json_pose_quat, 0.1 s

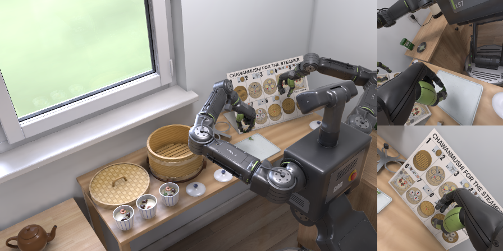R 462 -328 192, -1 1 -100, 100 -1 -1, 21, tips 16 29 125, 23 65 125, 6 65 125, -10 40 66, -22 39 59. L 419 -12 164, 4 5 -100, 67 74 6, 3, tips 15 -34 125, 16 -59 126, 7 -44 73, -10 -40 64, -22 -39 58. Base. Camera -560 1037 1263, 64 -49 -60, -64 -77 -5
{"right": {"position": [0.462, -0.328, 0.192], "rotation": [0.005, -0.711, -0.703, -0.001], "gripper": 0.021, "thumb": [0.016, 0.029, 0.125], "index": [0.023, 0.065, 0.125], "middle": [0.006, 0.065, 0.125], "ring": [-0.010, 0.040, 0.066], "little": [-0.022, 0.039, 0.059]}, "left": {"position": [0.419, -0.012, 0.164], "rotation": [0.010, 0.362, 0.931, 0.029], "gripper": 0.003, "thumb": [0.015, -0.034, 0.125], "index": [0.016, -0.059, 0.126], "middle": [0.007, -0.044, 0.073], "ring": [-0.010, -0.040, 0.064], "little": [-0.022, -0.039, 0.058]}, "base": [0.000, 0.000, 0.000]}

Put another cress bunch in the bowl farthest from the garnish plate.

{"right": {"gripper": 0.022, "thumb": [0.015, 0.029, 0.125], "index": [0.023, 0.066, 0.126], "little": [-0.021, 0.039, 0.059]}, "left": {"position": [0.420, 0.001, 0.164], "rotation": [0.012, 0.360, 0.932, 0.032], "gripper": 0.000, "thumb": [0.015, -0.035, 0.124], "index": [0.015, -0.056, 0.126]}}
